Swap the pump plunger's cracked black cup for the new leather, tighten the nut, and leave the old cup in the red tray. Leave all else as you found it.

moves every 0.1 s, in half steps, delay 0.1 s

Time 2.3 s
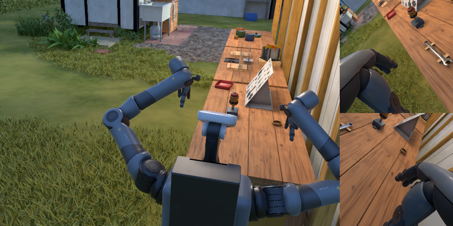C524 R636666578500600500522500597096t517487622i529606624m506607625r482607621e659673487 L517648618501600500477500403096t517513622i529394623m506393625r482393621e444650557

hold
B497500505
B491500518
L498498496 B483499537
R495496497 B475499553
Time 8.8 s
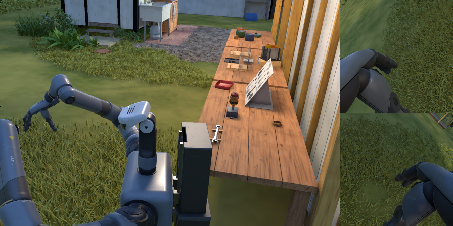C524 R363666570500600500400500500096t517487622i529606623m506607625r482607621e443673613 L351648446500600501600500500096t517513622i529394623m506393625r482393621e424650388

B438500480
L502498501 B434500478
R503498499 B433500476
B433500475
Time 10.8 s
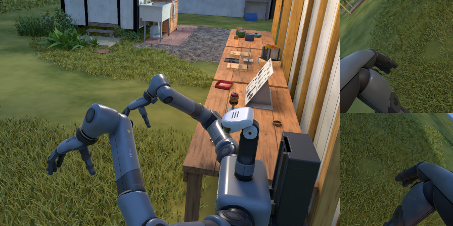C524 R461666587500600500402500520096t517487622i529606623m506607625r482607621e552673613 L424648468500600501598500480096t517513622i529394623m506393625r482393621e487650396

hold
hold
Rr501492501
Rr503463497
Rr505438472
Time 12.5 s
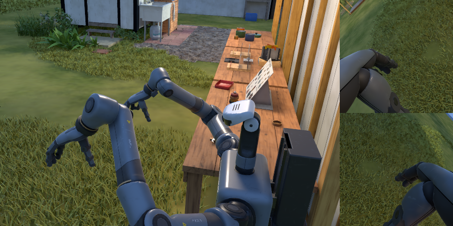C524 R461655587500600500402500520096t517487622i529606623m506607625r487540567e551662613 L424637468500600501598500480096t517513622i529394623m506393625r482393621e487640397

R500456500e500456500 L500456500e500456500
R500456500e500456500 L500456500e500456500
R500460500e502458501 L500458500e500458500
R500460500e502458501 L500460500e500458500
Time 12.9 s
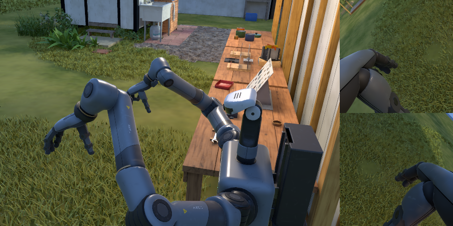C524 R461646587500600500402500520096t517487622i529606623m506607625r487540567e550655613 L424628468500600501598500480096t517513622i529394623m506393625r482393621e487632397

R500460500e502458501 L500460500e501458498
R501464498e504460500 L500464500e502460497
R501476498e506468501 L500476500e501468494
hold
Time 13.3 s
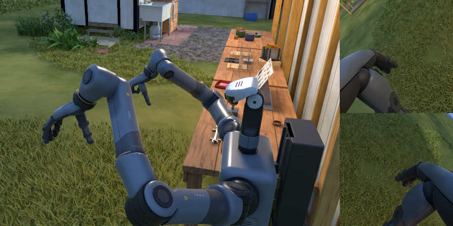C524 R461638587500600500402500520096t517487622i529606623m506607625r487540567e551645613 L424620468500600501598500480096t517513622i529394623m506393625r482393621e487623397

hold
R499500502 L500500500
hold
hold
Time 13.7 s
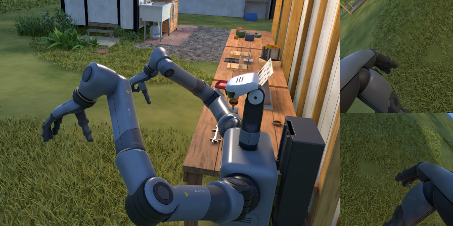C524 R461637587500600500402500520096t517487622i529606623m506607625r487540567e552644613 L424619468500600501598500480096t517513622i529394623m506393625r482393621e487621396

hold
R501498503
R500500507499502502500
R499502513e502510501
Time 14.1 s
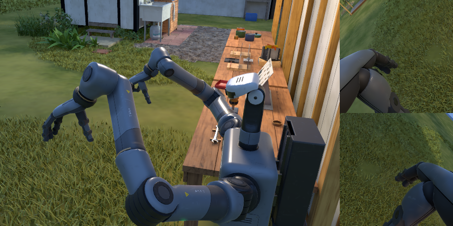C524 R461636588500600500402500520096t517487622i529606623m506607625r487540567e552644613 L424619468500600501598500480096t517513622i529394623m506393625r482393621e487621396

R501502522498504503500e499522502
R501502531497506505500e499526502
R502504540497508505500e505530503
R505508551497510505500e510532503
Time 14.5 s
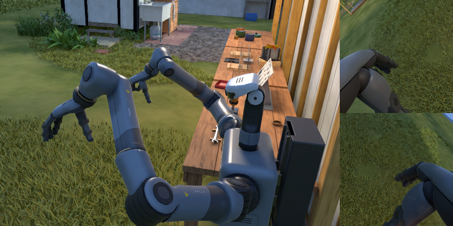C524 R461637593496600498403497524096t517487622i529606623m506607625r487540567e552649614 L424619468500600501598500480096t517513622i529394623m506393625r482393621e487621396

R510512562494514506500e512540503 Le500500500
R518516576494518506500e513548501
R527522588494520506500e521546501
R538528601492524505500e531548499
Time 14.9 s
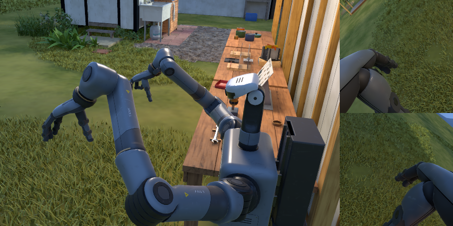C524 R464640608491599494406494535096t517487622i529606623m506607625r487540567e556659614 L424619468500600501598500480096t517513622i529394623m506393625r482393621e487621396

R552534612492528505500e539552497
R570542622494534503500
R590550632494538499500
R613554636495542497500
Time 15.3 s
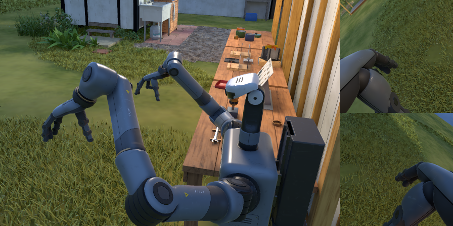C524 R474647630486599490415493553096t517487622i529606623m506607625r487540567e563668613 L424619468500600501598500480096t517513622i529394623m506393625r482393621e487621396

R639558635496546495500e572544484
R664560631497550494500e581538480
R687556620499552490500e584532475
R707554606498554487500e587526470
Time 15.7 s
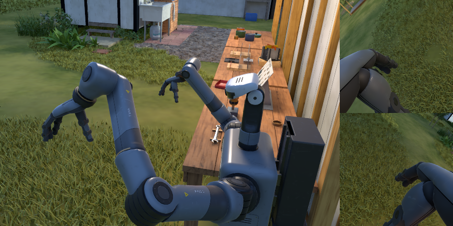C524 R503660659485598490438498578096t517487622i529606623m506607625r487540567e578679610 L424619468500600501598500480096t517513622i529394623m506393625r482393621e487621396

R715552587497558489500e590520465
R715556569495564492500e590516458
R714560554493572496500e589514451
R708556537496574500500e587508447
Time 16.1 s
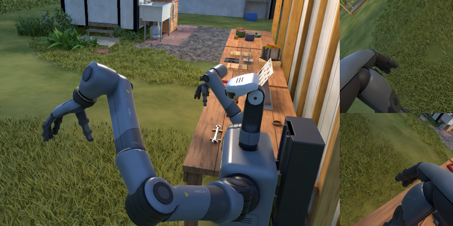C524 R550673679488599492478505597096t517487622i529606623m506607625r487540567e598684602 L424619468500600501598500480096t517513622i529394623m506393625r482393621e487621396

R708546521499574502500e586502441
R702530508504570500500e577496441
R697514493508568498500e569490441
R681500481511560497500e561488443
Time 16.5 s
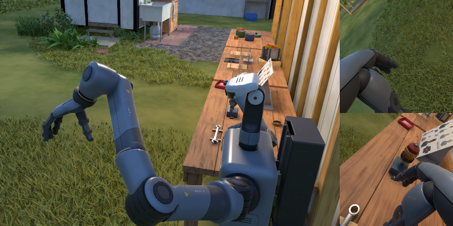C524 R596684685484599498532507594096t517487622i529606623m506607625r487540567e616685589 L424619468500600501598500480096t517513622i529394623m506393625r482393621e487621396

R663490475512552495500e554482448
R642482472512546495500e545480455
R617476471510538494500e537480461
R592478473510528494500e527486470
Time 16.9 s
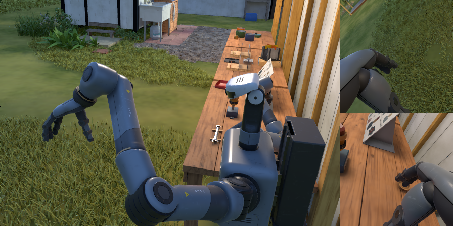C524 R633682680488599512568499573096t517487622i529606623m506607625r487540567e628681578 L424619468500600501598500480096t517513622i529394623m506393625r482393621e487621396

R569482478508522495500e519490476
R540488487504514498500e511492486
R517494494
hold
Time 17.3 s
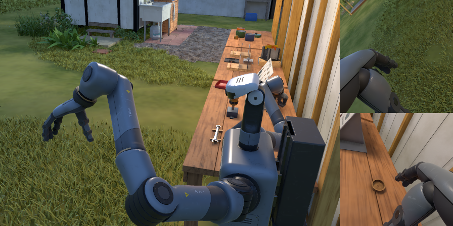C524 R649679676493598519579494560096t517487622i529606623m506607625r487540567e632678572 L424619468500600501598500480096t517513622i529394623m506393625r482393621e487621396

hold
hold
hold
R509516512503502499500t500503501i500497501m500497500e488516509
R520534526506504501500t500509502i499492501m500491500e476530516
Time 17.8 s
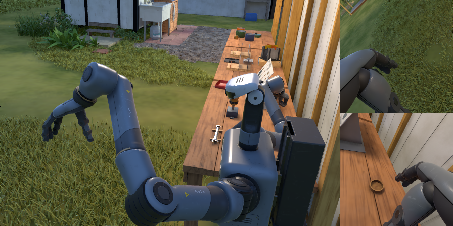C524 R650679676494598519580493560096t517487622i529606624m506607625r487540567e632678572 L424619468500600501598500480096t517513622i529394623m506393625r482393621e487621396

R527554537507506504500t500512502i499489501m500488500e475528518
R534564545507508504500t500508501i499489500m500488500e482516515
R539568548508508502500t500504500i500496500m500495500
R539568548510508503500t500503500i500497500m500496500
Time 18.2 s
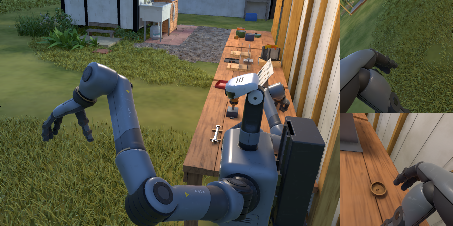C524 R657693686492597525583492555078t517498624i528593625m506593625r487540567e627683577 L424619468500600501598500480096t517513622i529394623m506393625r482393621e487621396

R539568548511508504500
R538568546510508503500t500502500i500498500
R529552538508508502500t500512501i500493501m500493500r500500498
R520536526506506501500t500501500i500499500m500499500r500501500
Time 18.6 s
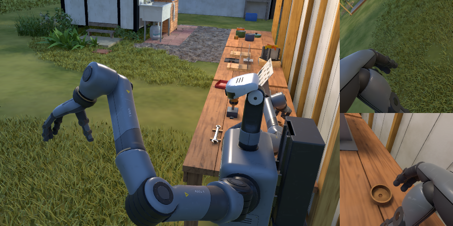C524 R665707696491595531586492550071t517503624i528590625m506590625r487540566e622684584 L424619468500600501598500480096t517513622i529394623m506393625r482393621e487621396

R509516512t500509500i500495500m500495500r500500499
R503504502t500496499i500503499m500503500r500500501
Rm500503500
hold
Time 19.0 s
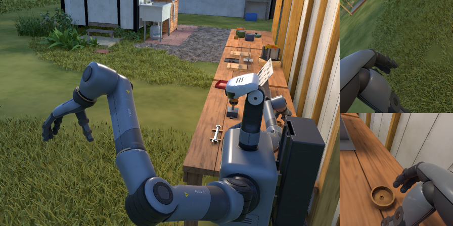C524 R666709698491594533587491548068t517505624i527590625m506590625r487540566e621684585 L424619468500600501598500480096t517513622i529394623m506393625r482393621e487621396

R501500505
R505502524501504503500
R508504542500506504500t500499500
R509510545499506506500
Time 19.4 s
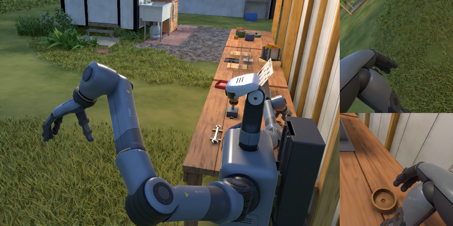C524 R667709701490594533588492547072t517503624i528591624m506591625r487540566e620682587 L424619468500600501598500480096t517513622i529394623m506393625r482393621e487621396

R508518537500506504500
R507522520
R503524506
R501522498500500500500
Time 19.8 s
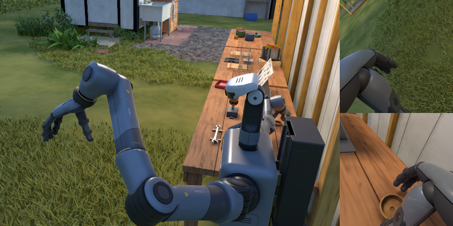C524 R668714708489594533590495544072t517502624i528591624m506591625r487540566e611672599 L424619468500600501598500480096t517513622i529394623m506393625r482393621e487621396

R501518498
hold
R500502500
hold
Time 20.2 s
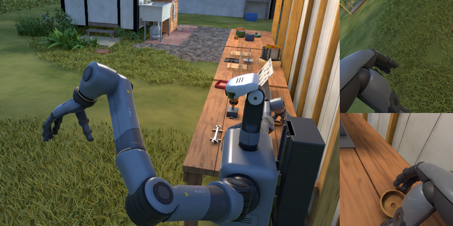C524 R668717707489594533590495544072t517502624i528591624m506591625r487540566e610672600 L424619468500600501598500480096t517513622i529394623m506393625r482393621e487621396

R500500500
hold
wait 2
R500502500
R500506500
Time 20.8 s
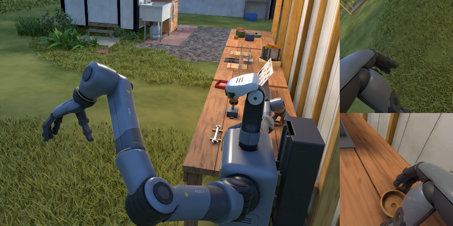C524 R668717708489594533590495544072t517502624i528591624m506591625r487540566e609672600 L424619468500600501598500480096t517513622i529394623m506393625r482393621e487621396

R500508500
R500500500
Rt499500500
hold
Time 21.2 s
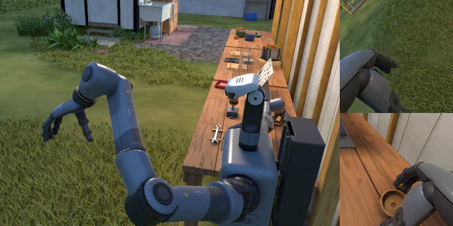C524 R668717707489594533590495544072t517502624i528591624m506591625r487540566e609672600 L424619468500600501598500480096t517513622i529394623m506393625r482393621e487621396

hold
hold
hold
R500500500
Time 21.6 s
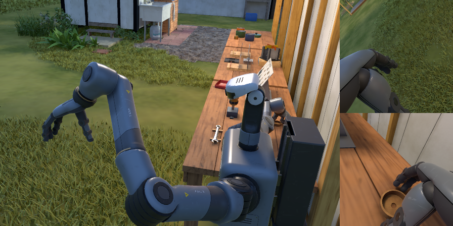C524 R668717708489594533590495544072t517502624i528591624m506591625r487540566e609672600 L424619468500600501598500480096t517513622i529394623m506393625r482393621e487621396

R500498500
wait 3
Rt500503500i500496500m500497500
Rt500505500i499494500m500495500
Ri499494500m500495500
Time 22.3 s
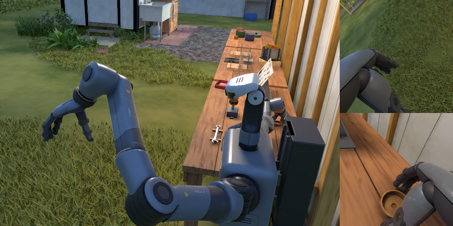C524 R668717708489594533590495544067t517504624i527588624m506589625r487540566e609672600 L424619468500600501598500480096t517513622i529394623m506393625r482393621e487621396

Rt500505500i499494500m500495500
Rt500504500i499494500m500495500
Rt500504500i499494500m500495500
Rt500504500i500495500m500495500
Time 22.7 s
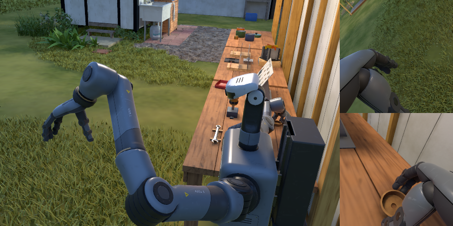C524 R668717708489594533590495544057t517509624i527581624m506584625r487540566e609672600 L424619468500600501598500480096t517513622i529394623m506393625r482393621e487621396

Rt500499500i500500501m500495500
Rt500499500i500501500m500495500
Rt500501500i500499500m500499500
Rt500507500i500497500m500499500
Rt501513499i500495499m500497499r500500497
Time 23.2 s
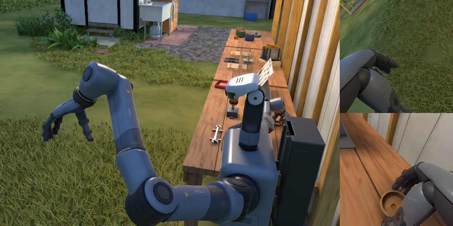C524 R668717708489594533590495544054t517509624i527579625m506579625r487540566e609672600 L424619468500600501598500480096t517513622i529394623m506393625r482393621e487621396

Rt501515499i500494500m500495499
Ri500493499m500494498r500500497
Rt501514499i499491499m500492498r500500497
R499494497r500500497
R499490497r500500497
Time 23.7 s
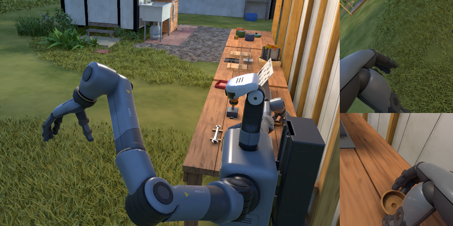C524 R668717708489594533590495544049t517512624i526578625m506579624r487540563e609672600 L424619468500600501598500480096t517513622i529394623m506393625r482393621e487621396

R499486497r500500497
R498482496
R498482496m500494499r500501497
R494482494
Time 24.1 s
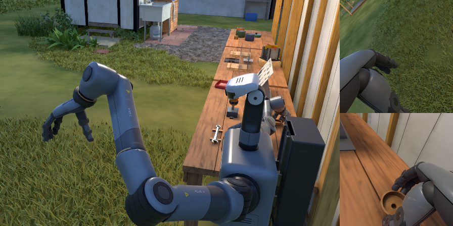C524 R668714707489594533590495544049t517512624i526577624m506578624r487540559e612673598 L424619468500600501598500480096t517513622i529394623m506393625r482393621e487621396

R473470487e518532473
R450454475r500501499e522550459
R433444463
R424440460
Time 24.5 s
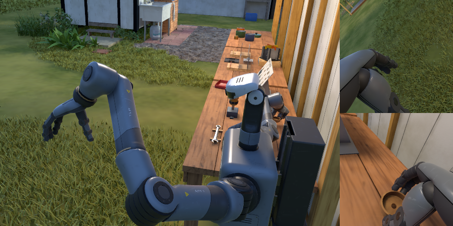C524 R660705703489594533590495544049t517512624i526577624m506577624r487542557e617683590 L424619468500600501598500480096t517513622i529394623m506393625r482393621e487621396

R419442460
R418450458499498502500
R419468460499484502500
R423484462497470501500
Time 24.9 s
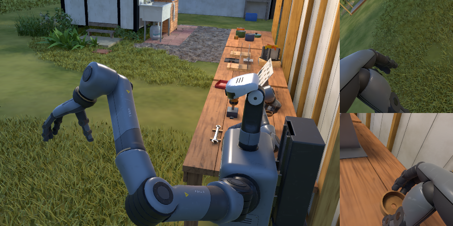C524 R645694695489594534589494544049t517512624i526577624m506577624r487542557e617688585 L424619468500600501598500480096t517513622i529394623m506393625r482393621e487621396

R422494459497462501500
R421498461497462501500e505528464
R419502460497462501500e504524465
R419502460499460502500e502524469
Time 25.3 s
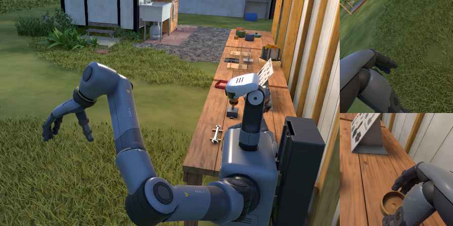C524 R628692686482594530576494565049t517512624i526577624m506577624r487542557e618696578 L424619468500600501598500480096t517513622i529394623m506393625r482393621e487621396

R419502460499460502500e500522472
R419502460497462501500
R421502461497462501500
R420502462497462501500
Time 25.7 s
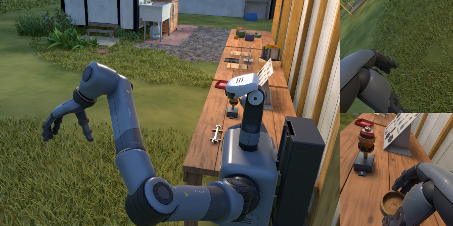C524 R610692677474594523555495584049t517512624i526577624m506577624r487542557e618701571 L424619468500600501598500480096t517513622i529394623m506393625r482393621e487621396

R418502461497462501500
R423502462499462502500
R437502470499470502500
R457504479499480502500
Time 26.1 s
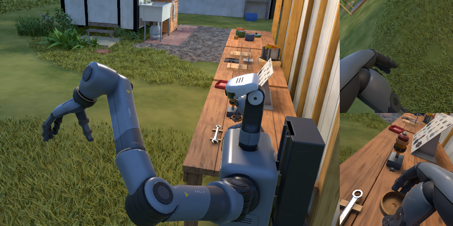C524 R591691667469594514526494596049t517512624i526577624m506577624r487542557e617704567 L424619468500600501598500480096t517513622i529394623m506393625r482393621e487621396

R479508488498488503500
R500500500500500500500
hold
hold
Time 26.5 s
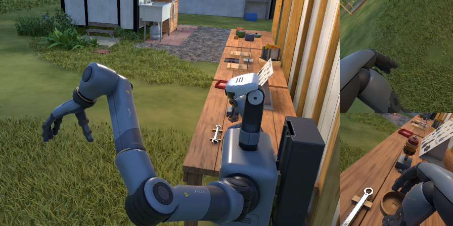C524 R589691666469594513524494597049t517512624i526577624m506577624r487542557e617704567 L424619468500600501598500480096t517513622i529394623m506393625r482393621e487621396

R503502502
hold
R501502503500500500500e508494498
Re516488493
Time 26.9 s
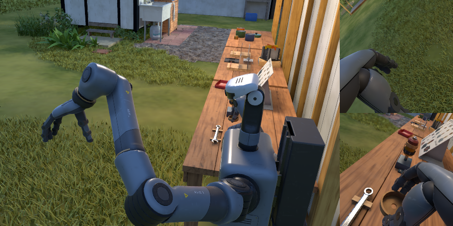C524 R589691666469594513524494597049t517512624i526577624m506577624r487542557e617704567 L424619468500600501598500480096t517513622i529394623m506393625r482393621e487621396

Re520484493
hold
hold
hold
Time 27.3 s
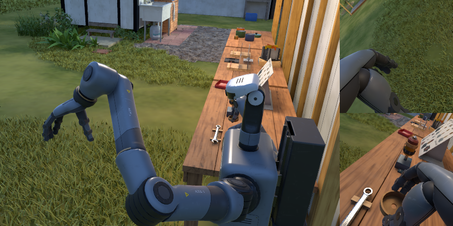C524 R590691667469594513524494597049t517512624i526577624m506577624r487542557e620702566 L424619468500600501598500480096t517513622i529394623m506393625r482393621e487621397

hold
hold
Re512490495
R498498499e533470487
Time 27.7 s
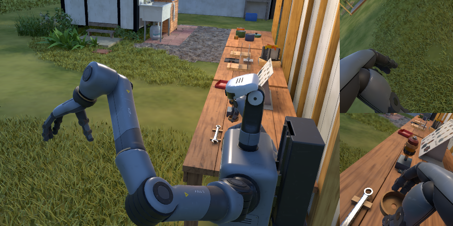C524 R589691667469594513524494597049t517512624i526577624m506577624r487542557e620702566 L424619468500600501598500480096t517513622i529394623m506393625r482393621e487621396

Re548454482
Re549446480
Re546444481
Re543440481
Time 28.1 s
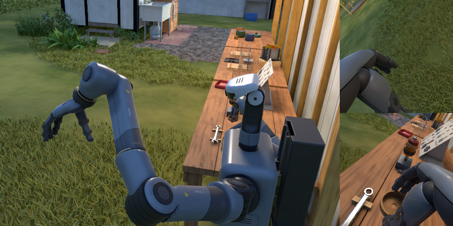C524 R589691667470594514524494597049t517512624i526577624m506577624r487542557e629693563 L424619468500600501598500480096t517513622i529394623m506393625r482393621e487621396

R498502499e537442485
R498500499e521464492
hold
Rt500514498i500494499r500501500
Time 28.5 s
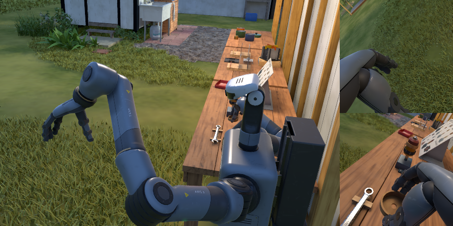C524 R589691666469594514524494597049t517512624i526577624m506577624r487542557e637681560 L424619468500600501598500480096t517513622i529394623m506393625r482393621e487622397

hold
hold
hold
B504500500
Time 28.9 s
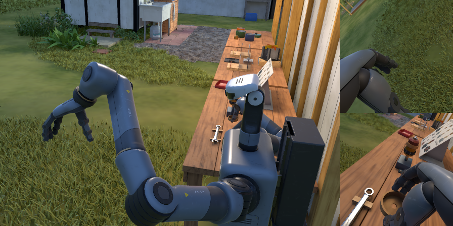C524 R589691667469594514524494597048t516513623i526577624m506578624r486543557e636681560 L424619468500600501598500480096t517513622i529394623m506393625r482393621e487622397

B512500499
B521500499
B528500499
B535500499
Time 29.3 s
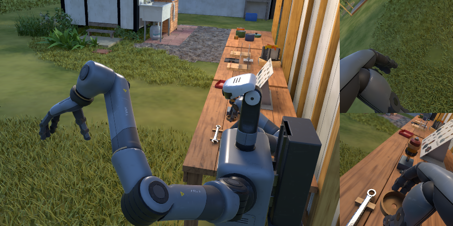C524 R586691667469594514524494597048t516513623i526577624m506578624r486543557e632681560 L420618469499600501598501479096t517513622i529394623m506393625r482393621e482622398

B543500499
B550500499
B554500498
Rt502513499 B560500498
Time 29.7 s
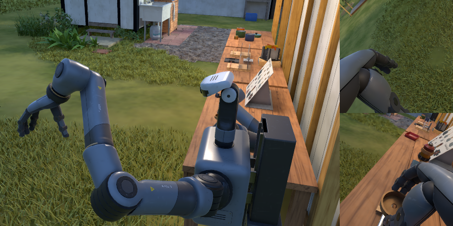C524 R568691671469594514525494597048t516513623i526577624m506578624r486543557e614681564 L402618474500600501598501479096t517513622i529394623m506393625r482393621e463622402

B564500497
B566500497
B568500497
B569500497
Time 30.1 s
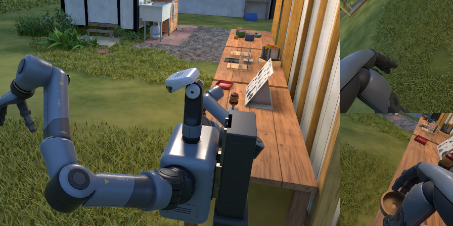C524 R542691677470594514525494597048t516512623i526577624m506578624r486543557e588681569 L374619481500600501598500478096t517513622i529394623m506393625r482393621e436622408

B569500497
B567500497
B565500497
B563500497
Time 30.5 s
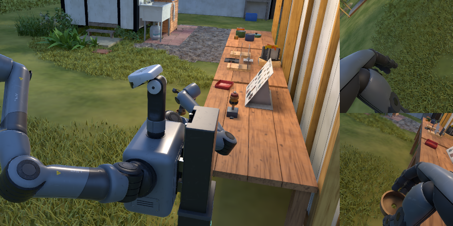C524 R513691683470594514526494596048t516512623i526577624m506578624r486543557e559681576 L344619489500600501597500478096t517513622i529394623m506393625r482393621e405622415

B559500498
B554500498
B547500498
B541500498
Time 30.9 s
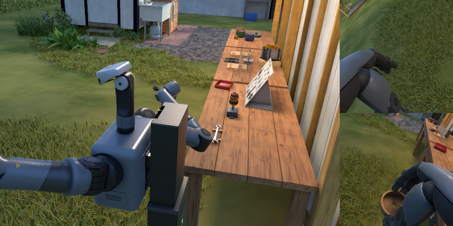C524 R489691689470594515527494596048t516512623i526577624m506578624r486543557e533681581 L318619496500600501597500477096t517513622i529394623m506393625r482393621e379622422

B535500499
B527500499
B519500499
B511500500
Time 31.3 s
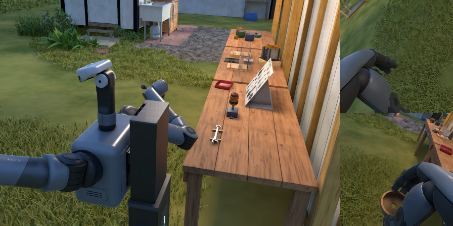C524 R473691693470594515527494596048t516512623i526577624m506578624r486543557e517681585 L301619500500600501597500477096t517513622i529394623m506393625r482393621e361622427

B504500499
B503500496
B508500491
B515500484
